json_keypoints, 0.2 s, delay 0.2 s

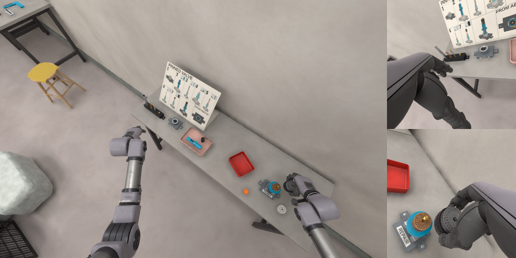R 324 -489 165, 0 0 -100, 97 -22 0, 50, tips 15 14 124, 23 79 125, 5 80 125, -12 42 56, -27 39 52. L 571 261 217, 0 0 -100, -100 0 0, 96, tips 15 12 123, 26 -105 124, 5 -106 125, -16 -106 122, -40 -102 103. Base. Camera 223 -2 1033, 45 -2 -89, -4 -100 0
{"right": {"points": [323.8, -489.1, 285.1, 289.5, -481.5, 165.2, 357.7, -497.1, 165.1], "thumb": [14.8, 14.2, 124.1], "index": [23.4, 78.6, 125.1], "middle": [5.0, 79.7, 124.9], "ring": [-11.7, 42.2, 56.2], "little": [-27.4, 38.7, 51.6]}, "left": {"points": [571.0, 261.6, 336.7, 513.0, 261.5, 216.7, 629.0, 261.5, 216.7], "thumb": [15.0, 12.0, 123.1], "index": [25.9, -105.4, 124.4], "middle": [5.0, -106.2, 125.3], "ring": [-16.1, -106.3, 121.7], "little": [-39.7, -102.0, 103.2]}, "base": [0.0, 0.0, 0.000]}

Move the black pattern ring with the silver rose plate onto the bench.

{"right": {"points": [313.6, -546.7, 198.9, 287.1, -538.8, 78.9, 339.3, -556.1, 78.8], "thumb": [15.9, 31.7, 121.4], "index": [22.4, 69.9, 124.3], "middle": [5.0, 69.9, 123.0], "ring": [-11.6, 42.3, 55.9], "little": [-27.4, 39.7, 50.6]}, "left": {"points": [571.0, 261.9, 336.8, 513.1, 261.8, 216.8, 629.1, 261.9, 216.8]}, "base": [0.0, -0.2, 0.000]}
